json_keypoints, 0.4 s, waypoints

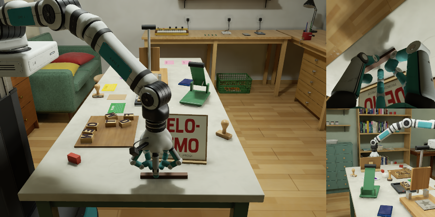R 652 -381 31, -1 0 -100, -1 100 0, 31, tips 0 -18 147, 25 -8 109, 15 21 147, -15 21 146, -25 -8 108. Base. Camera 688 -1095 558, -2 91 -40, 100 2 0
{"arm": {"points": [652.9, -381.2, 150.5, 652.4, -406.6, 30.5, 651.9, -355.3, 30.6], "thumb": [0.0, -18.3, 147.0], "index": [25.4, -8.5, 108.6], "middle": [15.4, 21.4, 146.7], "ring": [-15.5, 21.2, 146.2], "little": [-25.3, -8.0, 108.5]}, "base": [0.0, 0.0, 0.000]}

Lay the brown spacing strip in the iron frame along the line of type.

{"arm": {"points": [653.3, -380.7, 138.0, 653.1, -406.3, 17.9, 652.5, -354.8, 18.0], "index": [25.9, -7.8, 108.8], "middle": [15.6, 21.4, 146.7], "ring": [-15.5, 21.4, 146.2], "little": [-25.4, -8.1, 108.4]}, "base": [0.1, 0.1, 0.000]}
